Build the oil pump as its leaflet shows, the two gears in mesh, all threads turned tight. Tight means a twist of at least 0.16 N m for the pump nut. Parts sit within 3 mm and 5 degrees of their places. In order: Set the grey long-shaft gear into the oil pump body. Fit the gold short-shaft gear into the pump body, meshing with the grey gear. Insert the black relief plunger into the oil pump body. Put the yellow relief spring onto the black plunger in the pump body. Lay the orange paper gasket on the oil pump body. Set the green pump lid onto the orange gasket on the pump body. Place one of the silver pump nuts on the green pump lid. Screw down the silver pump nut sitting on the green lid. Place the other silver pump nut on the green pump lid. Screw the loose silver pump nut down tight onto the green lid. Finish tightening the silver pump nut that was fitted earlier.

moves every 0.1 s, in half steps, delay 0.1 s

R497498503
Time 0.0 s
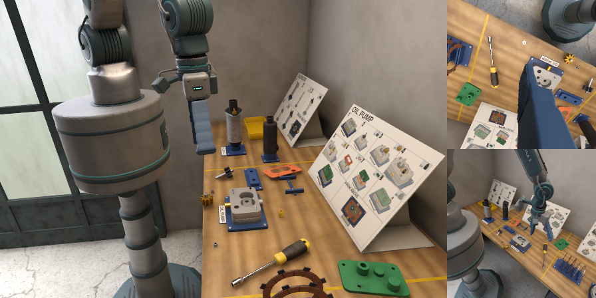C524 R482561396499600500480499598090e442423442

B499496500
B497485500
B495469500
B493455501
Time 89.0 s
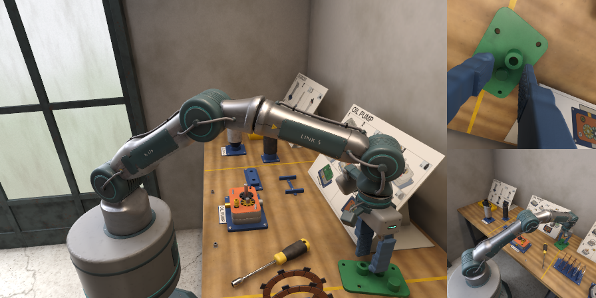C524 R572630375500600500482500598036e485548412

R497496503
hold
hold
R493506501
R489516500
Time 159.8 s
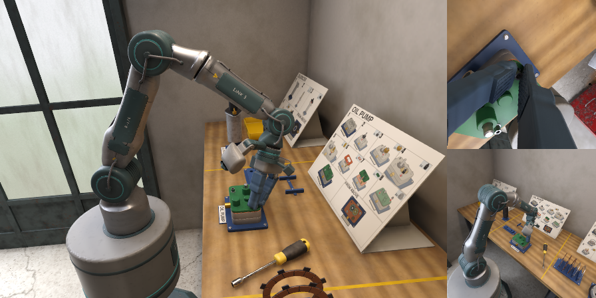C524 R511625420468591473430458443008e453514442

R497522503503520497500
R497522503503528497500
R497522503503530497500
R497522503501530499500
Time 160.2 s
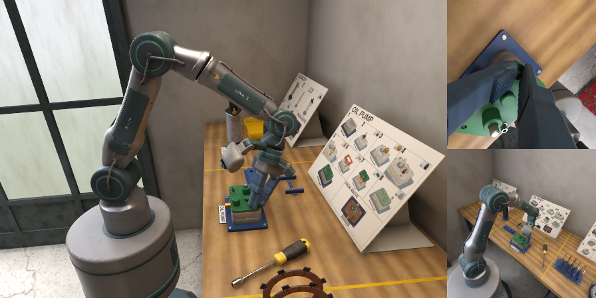C524 R511625421464591479421459454008e455515441

R497522503501530499500
R497522503501530499500
R498522504501530499500
R498522504501532499500
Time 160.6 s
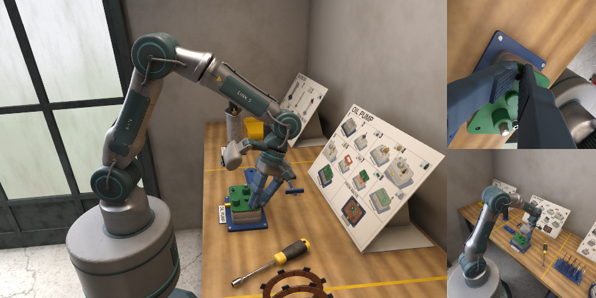C524 R511625421461591486414459470008e456516439

R498522504501530499500
hold
R497522503501508499500
hold
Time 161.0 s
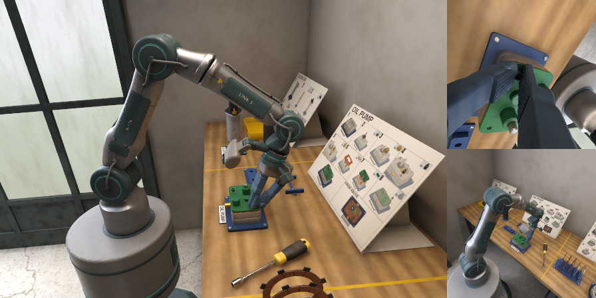C524 R511625421460591491411459481008e457517438

hold
R497522503501510499500
R498522504501518499500
R498522504501524499500
R498522504500522500500
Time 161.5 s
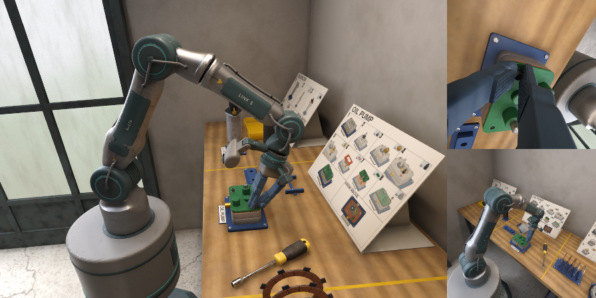C524 R511625421460591494409459489008e457517437

R498522504501514499500
hold
R498522504501504499500
hold
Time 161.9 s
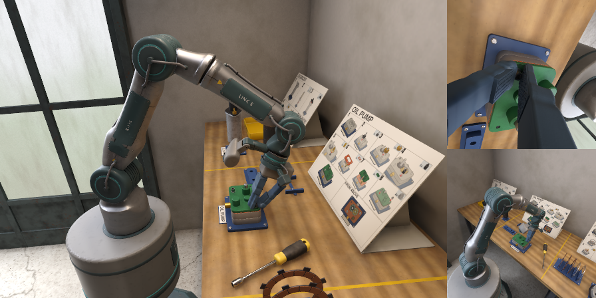C524 R511625421460591497409459494008e457517436

hold
R498522504500510500500
R498520504500518500500
R498520504501524499500
R498520504501522499500
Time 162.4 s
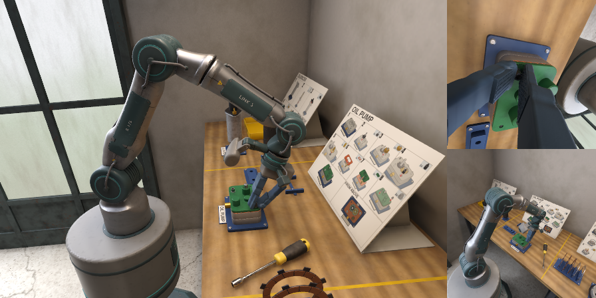C524 R511625422459591500409459502008e457517436

hold
R498520504501506501500
R498520504500504500500
hold
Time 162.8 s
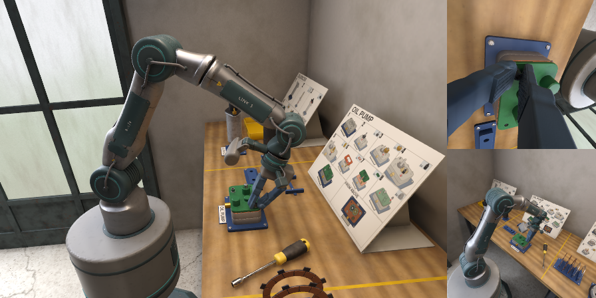C524 R511625422459591503409459507009e457517435

hold
R498514504500502500510
R498508504500502500506
R498500504
R500494503
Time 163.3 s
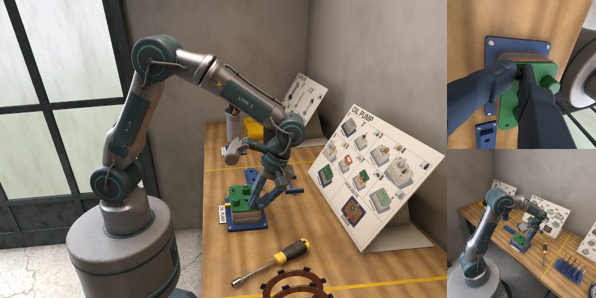C524 R511625422459591503409459507013e457517435

R497494503
R496490501
R496490501
hold
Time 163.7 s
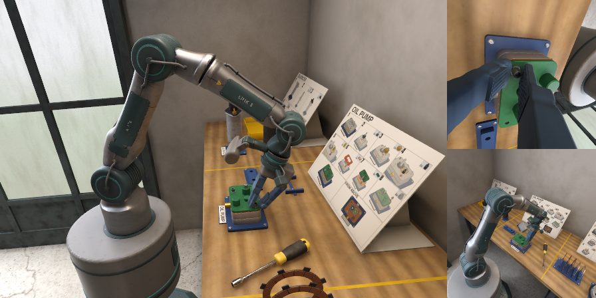C524 R511624422460591503409459508015e456516435

hold
hold
R499482501500500500540
R500464503501500499540
R510442505500500494540
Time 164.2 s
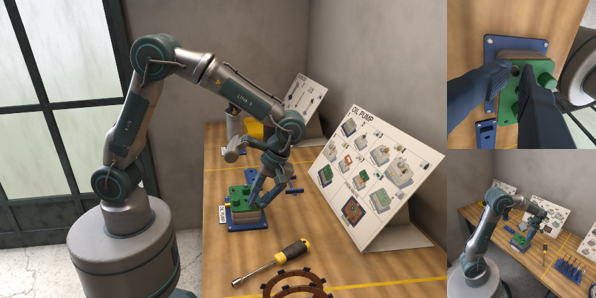C524 R511623422459591503409459508015e456516435

R521430505499500484529
R538430508497500465500
R548438510496500446500
R552454511496500446500
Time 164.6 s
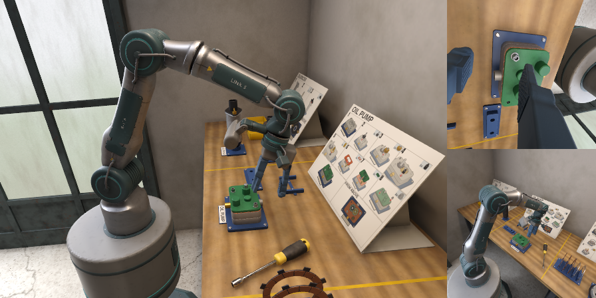C524 R517609423475597502403475508060e443510438

R552470511497500459500
R544492508498500477500
R530504505
R513506502
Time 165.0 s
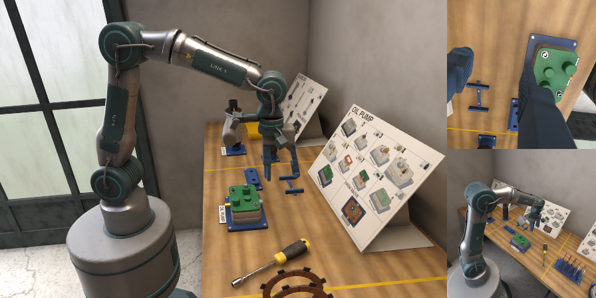C524 R526604425500600500400500508060e438509439

hold
hold
hold
hold
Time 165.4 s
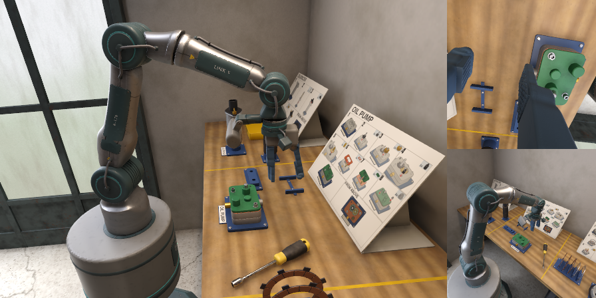C524 R528605425500600500400500508060e439509439

hold
hold
hold
hold
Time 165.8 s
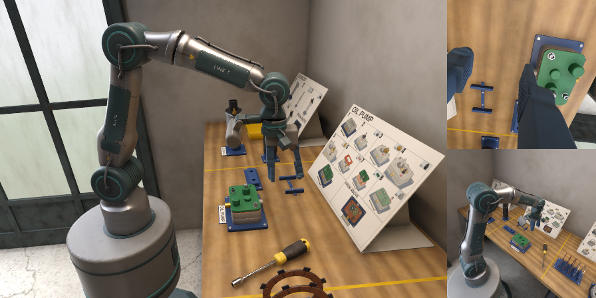C524 R528605425500600500400500508060e439509439

hold
hold
hold
hold
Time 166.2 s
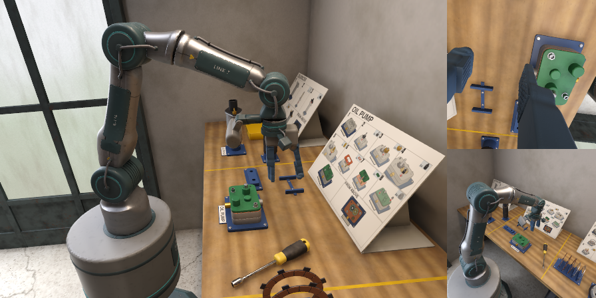C524 R528605425500600500400500508060e439509439

done
